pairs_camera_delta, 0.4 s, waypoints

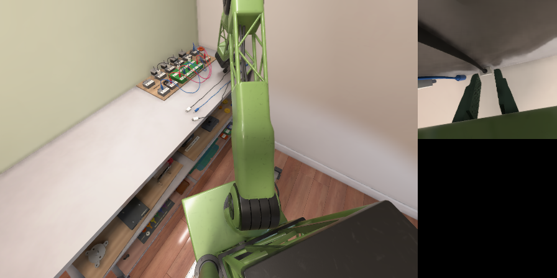R 221 -574 1146, 53 -28 80, -80 -49 35, 26. Base. Head -20 55. Camera 632, 0 -57 -82

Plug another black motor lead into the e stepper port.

position x=+1 y=+3 z=+7 rotation rx=+0.1 ry=+0.0 rz=+0.0 | base forward=+0 left=+0 turn_left=+0.0 | head pan=+0.1 tilt=+0.0
